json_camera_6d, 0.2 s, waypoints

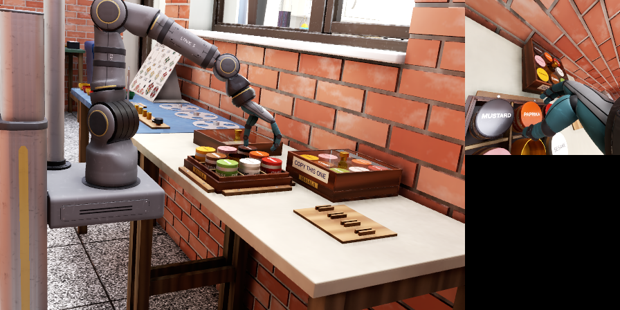R 72 -28 1299, -9 97 23, 97 14 -19, 60, tips 14 3 105, 18 77 105, 3 75 106. Base. Camera 1175, 9 -96 -25
{"arm": {"position": [0.072, -0.028, 1.299], "rotation": [0.214, -0.207, 0.955, 0.972, 0.138, -0.187], "gripper": 0.060, "thumb": [0.014, 0.003, 0.105], "index": [0.018, 0.077, 0.105], "middle": [0.003, 0.075, 0.106]}, "base": [0.000, 0.000, 0.000]}

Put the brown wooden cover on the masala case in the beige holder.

{"arm": {"position": [0.065, -0.068, 1.330], "rotation": [0.050, -0.226, 0.973, 0.995, 0.099, -0.028], "gripper": 0.064, "thumb": [0.013, 0.001, 0.105], "index": [0.018, 0.076, 0.105], "middle": [0.003, 0.077, 0.106]}, "base": [0.000, 0.000, 0.000]}
